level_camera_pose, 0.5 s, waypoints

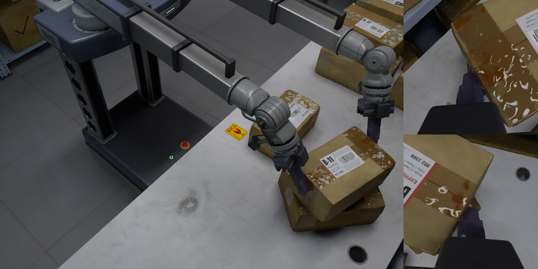R 250 808 465, 41 86 -30, -56 -2 -83, 0. L 461 808 595, 9 86 -50, -99 2 -14, 0. Camera 991, 0 78 62, 100 0 0
R562702366541586470444498417000 L615702399509586450401502486000

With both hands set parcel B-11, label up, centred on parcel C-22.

R559702364543586472445500416000 L618702401507586449401500488000
